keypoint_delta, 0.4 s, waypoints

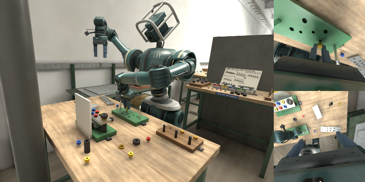R -247 26 1028, 0 100 0, -69 0 72, 110. L -46 342 911, 17 94 30, -85 -1 52, 17. Base. Camera 402, 1 25 97, 100 -5 0

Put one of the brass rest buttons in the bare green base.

L500509500513501491485501509 B500500500
